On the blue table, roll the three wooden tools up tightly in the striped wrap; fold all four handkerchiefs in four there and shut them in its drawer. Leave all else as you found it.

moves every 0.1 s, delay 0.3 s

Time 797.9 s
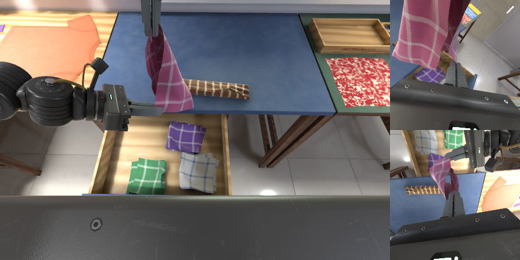C561 R483561332481598508403482485002e557491310 L483601315585548523537477410002e364548294 E500562

R507499508496520501500 L506494503497498504500
R507500508497520501500e503499500 L506494502497498504500
R507500508497520501500e503495497 L506494502497499505500e515475511
R508499507497520501500e503497498 L505493501497499505500e517472510
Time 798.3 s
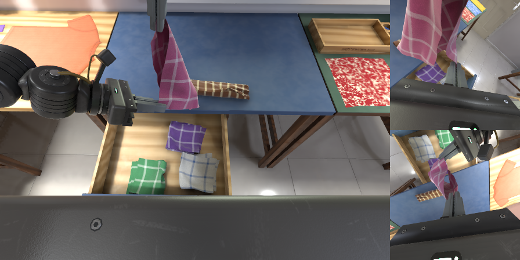C561 R486560335482598508403481513002e558490309 L485599316582553523540476412002e368541299 E500562

R508499507497520502500e504502501 L505492501498498505500e518470510
R508500508497520502500 L505492501497498505500e519470508
R508500509497521502500 L505492501497498505500e519469507
R508500508497521502500e503497498 L505491501497498505500
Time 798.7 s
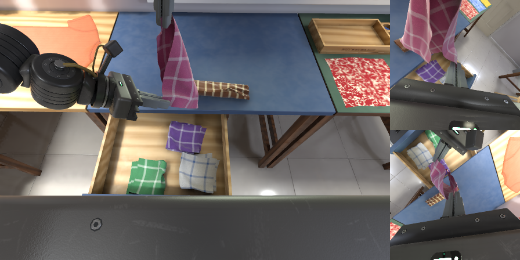C561 R489560338483598509410481539002e559489309 L487597317578559522544475414002e374532303 E500562

R507500508497520502500e503497497 L505491501497498506500
R508499507497519501500 L504491500496498506500
R508499508497520502500 L504490500496498506500
R508500509497520502500 L504490501496498506500
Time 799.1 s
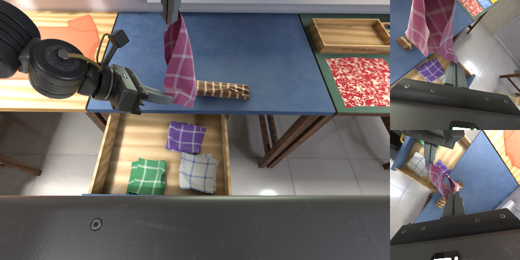C561 R491560341483598510426481564002e561490310 L489593317573565522548474416002e381520306 E500562

R508501509497520502500e504498500 L504489501497498506500
R508500508497520502500e503496497 L504490500497498506500
R508499507497520502500e503498499 L504489500497498506500
R508500507497520502500 L503489500496498506500
